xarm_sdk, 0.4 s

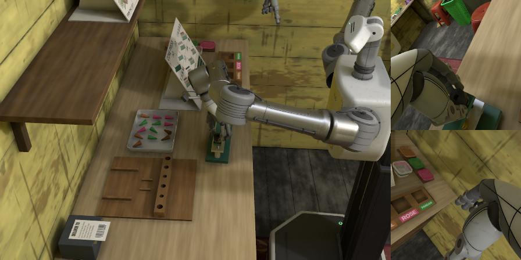R 347 -609 332, 0 0 -100, 42 -91 0, 104, tips 9 -10 133, 25 112 135, 7 113 135, -11 113 131. L 531 32 121, 0 -1 -100, 80 -60 0, 25, tips 15 -30 134, 26 -70 135, 7 -72 135, -11 -44 64. Base. Camera 447 1370 1189, 10 -78 -61, -99 -12 0
right.set_servo_cartesian([347.3, -609.3, 331.7, 179.9, -0.1, 24.9])
right.set_gripper_position(850)
right.move_thumb(8.8, -9.9, 133.1)
right.move_index(24.9, 112.2, 134.9)
right.move_middle(6.5, 112.7, 135.3)
right.move_ring(-11.4, 113.1, 131.3)
left.set_servo_cartesian([531.5, 32.0, 120.8, 179.8, 0.6, 52.9])
left.set_gripper_position(203)
left.move_thumb(15.1, -29.7, 134.1)
left.move_index(25.9, -69.7, 135.2)
left.move_middle(7.0, -71.5, 135.4)
left.move_ring(-11.2, -44.4, 63.6)
base.move(0.0, 0.0, 0.0)

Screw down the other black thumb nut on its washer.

right.set_servo_cartesian([346.8, -609.7, 331.6, 180.0, -0.1, 24.9])
left.set_servo_cartesian([529.7, 29.6, 121.4, 180.0, -0.2, 20.4])
left.set_gripper_position(80)
left.move_thumb(16.2, -43.9, 130.0)
left.move_index(24.7, -62.8, 133.3)
left.move_middle(6.6, -63.3, 132.6)
left.move_ring(-11.2, -45.4, 60.6)
